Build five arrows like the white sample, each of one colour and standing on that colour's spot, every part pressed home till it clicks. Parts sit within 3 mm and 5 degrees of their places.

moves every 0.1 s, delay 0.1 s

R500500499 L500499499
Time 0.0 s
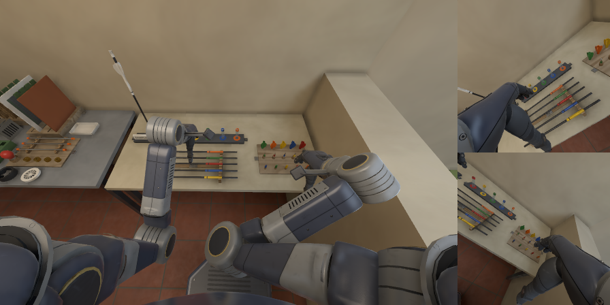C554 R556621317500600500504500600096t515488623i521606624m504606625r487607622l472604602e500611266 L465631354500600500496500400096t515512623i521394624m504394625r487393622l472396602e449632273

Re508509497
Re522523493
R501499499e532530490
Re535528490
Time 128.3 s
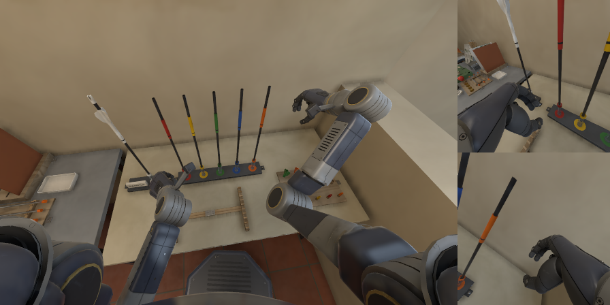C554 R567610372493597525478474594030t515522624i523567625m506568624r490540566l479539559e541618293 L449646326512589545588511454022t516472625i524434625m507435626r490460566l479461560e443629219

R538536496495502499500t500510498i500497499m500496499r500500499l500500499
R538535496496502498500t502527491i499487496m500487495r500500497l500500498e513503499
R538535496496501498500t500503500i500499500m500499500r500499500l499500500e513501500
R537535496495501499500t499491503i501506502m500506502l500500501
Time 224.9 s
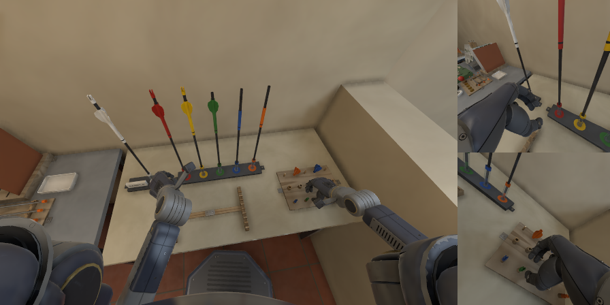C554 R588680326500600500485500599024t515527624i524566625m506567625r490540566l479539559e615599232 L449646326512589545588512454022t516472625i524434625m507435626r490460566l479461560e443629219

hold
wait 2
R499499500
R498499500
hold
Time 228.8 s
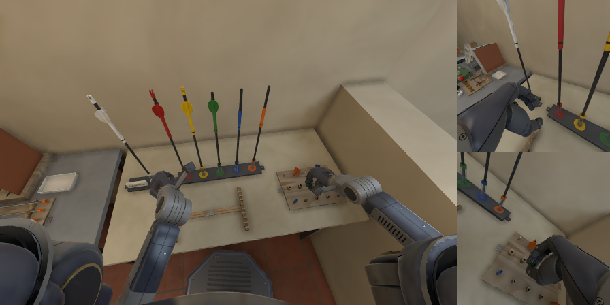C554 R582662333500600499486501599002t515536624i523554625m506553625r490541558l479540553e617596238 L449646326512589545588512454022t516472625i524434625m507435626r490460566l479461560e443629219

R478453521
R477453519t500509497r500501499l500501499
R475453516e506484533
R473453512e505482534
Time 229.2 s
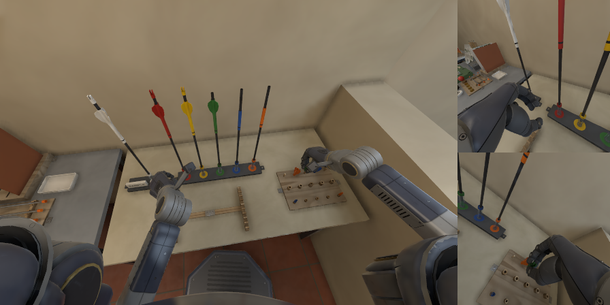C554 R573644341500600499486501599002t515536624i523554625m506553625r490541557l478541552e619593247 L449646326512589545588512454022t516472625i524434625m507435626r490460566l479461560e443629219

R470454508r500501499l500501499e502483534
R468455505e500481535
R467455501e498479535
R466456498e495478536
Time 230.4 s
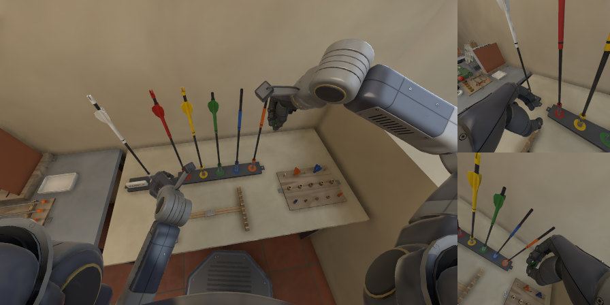C554 R530586342500600500485500599002t515536624i524554625m507553626r489543556l478542551e608560294 L449646326512589545588512454022t516472625i524434625m507435626r490460566l479461560e443629219

R462460501
R461462505
R459467512
R458474520e457477518
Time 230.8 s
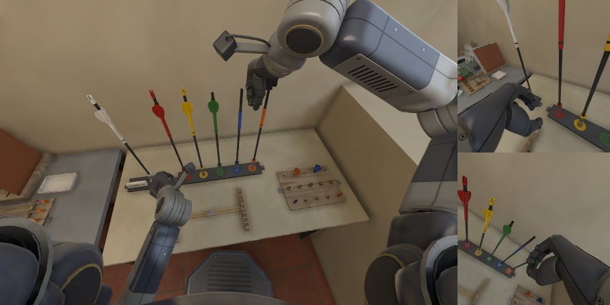C554 R513569344500600499485501599002t515536624i524553625m506553625r489543556l478542551e593546306 L449646326512589545588512454022t516472625i524434625m507435626r490460566l479461560e443629219

R459483529501500500500
R462490535t501512496i498494498
R468496534t501513496m500493497
R474500529
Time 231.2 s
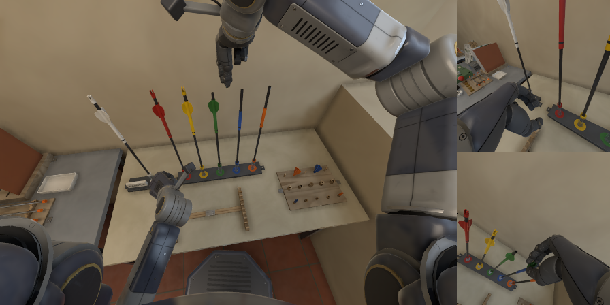C554 R496562357500600499485501599002t515537624i524554625m506553625r489543556l478542551e574539314 L449646326512589545588511454022t516472625i524434625m507435626r490460566l479461560e443629219

R483504519
R491508510
R498507503
R501502500
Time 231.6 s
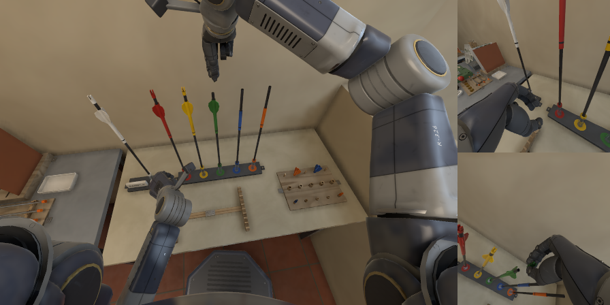C554 R489565364500600500485501599002t515537624i523554625m507553626r489543556l478542551e564540316 L449646326512589545588511454022t516472625i524434625m507435626r490460566l479461560e443629219

hold
hold
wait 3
R501500498
hold
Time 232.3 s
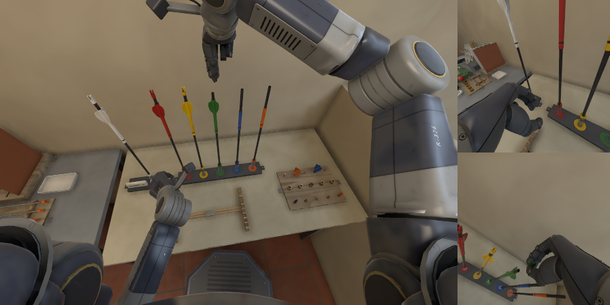C554 R489565365500600500485500599002t515537624i523554625m507553626r489543556l478542551e564541316 L449646326512589545588511454022t516472625i524434625m507435626r490460566l479461560e443629219

hold
hold
R499503496501503499500e498496499
R497506494502506498500
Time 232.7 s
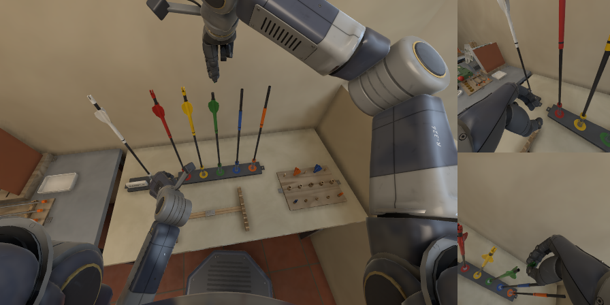C554 R489565364500600500486500599002t515537624i523554625m507553626r489543556l478542551e564541316 L449646326512589545588511454022t516472625i524434625m507435626r490460566l479461560e443629219

R496506493502507498500
R496507493502507498500
R498509495
R499510497
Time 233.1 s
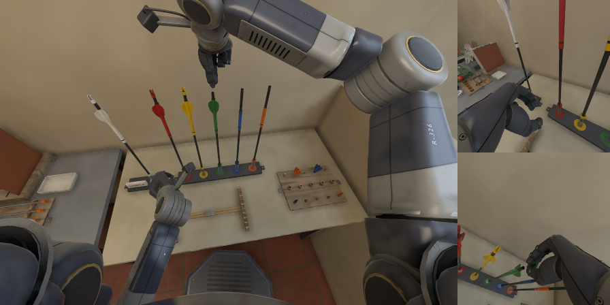C554 R488569362504600503495497600002t515537624i523554625m507553626r489543556l478542551e561539317 L449646326512589545588511454022t516472625i524434625m507435626r490460566l479461560e443629219

R501507499500501500500
hold
hold
hold
R499500498
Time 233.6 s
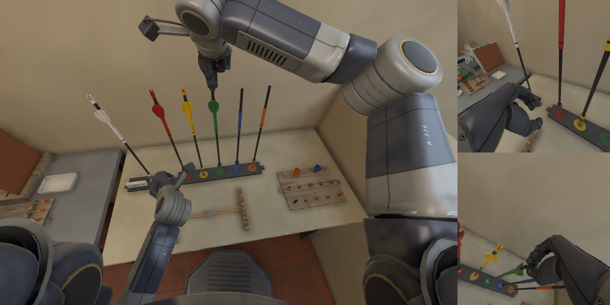C554 R488571362504600503496497600002t515537624i523554625m507553626r489543556l478542551e561540317 L449646326512589545588511454022t516472625i524434625m507435626r490460566l479461560e443629219

R499502499501499501500
R500504499
R501504499500500500500
R501503499m499493496
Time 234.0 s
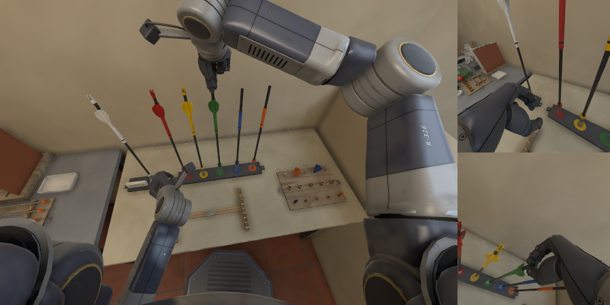C554 R487572362503600504496496600002t515537624i523554625m507553626r489543556l478542551e562541317 L449646326512589545588511454022t516472625i524434625m507435626r490460566l479461560e443629219

hold
hold
hold
R502501501
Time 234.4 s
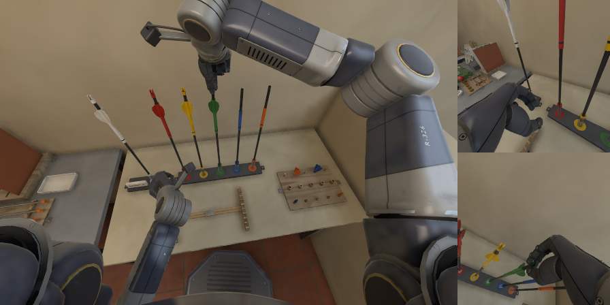C554 R487573362503600504496497600002t515537624i523554625m506553625r489543556l478542551e562542317 L449646326512589545588511454022t516472625i524434625m507435626r490460566l479461560e443629219

R503503503
R503505502500500499500
R501506500
R500508499
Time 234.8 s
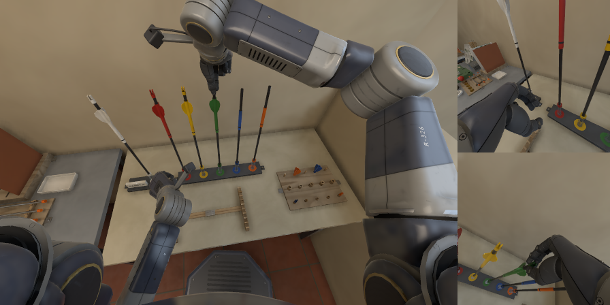C554 R488574363504600504496497600001t515537624i523554625m506553625r489543556l478542551e562542317 L449646326512589545588511454022t516472625i524434625m507435626r490460566l479461560e443629219

R500509498
R501509499
hold
hold
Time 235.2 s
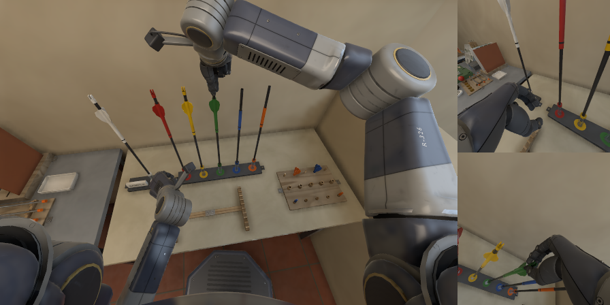C554 R488575364504600504496496600001t515537624i523553625m506552624r489543556l478542551e562543318 L449646326512588545588511454022t516472625i524434625m507435626r490460566l479461560e443629220

hold
R501503499
R501498498e500495499
R500495498
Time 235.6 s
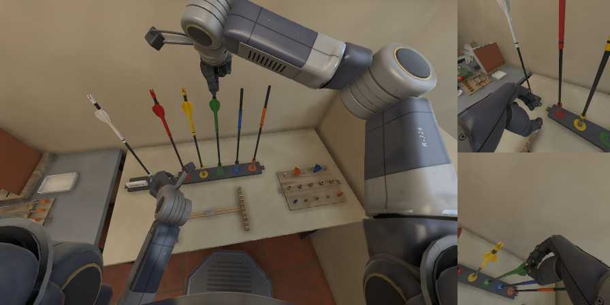C554 R488575364504600503496497600001t515537624i523554625m506552625r489543556l478542551e562542317 L449646326512589545588511454022t516472625i524434625m507435626r490460566l479461560e443629219

R500492499
R500493498
hold
hold
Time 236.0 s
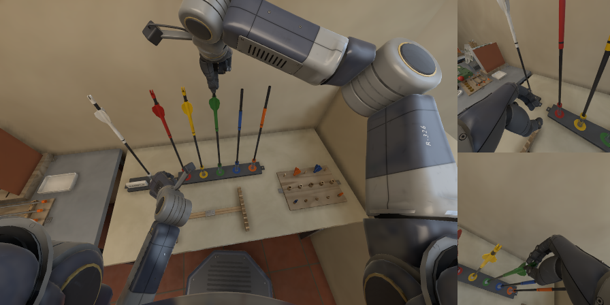C554 R488573363504600503496497600001t515537624i523554625m506553625r489543556l478542551e562541317 L449646326512589545588511454022t516472625i524434625m507435626r490460566l479461560e443629219

hold
R501504499t500511496i499495498m499495498
R500507499t500508497i500496498m499496498
R500505499t500507498m500497499
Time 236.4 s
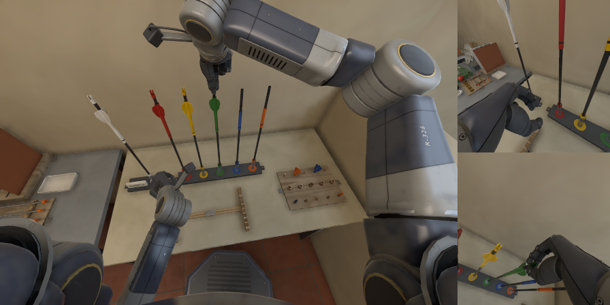C554 R488574363504600503496497600001t515537624i524554625m506553625r489543556l478542551e562542317 L449646326512589545588511454022t516472625i524434625m507435626r490460566l479461560e443629219

Rt500505499i499497499m500498499l501499501
Rt500504499r500499501
Rr500499502l501499502
Rt500503499i500498499m500499499
Rt500501500i500499500m500499500r500501500l500501500
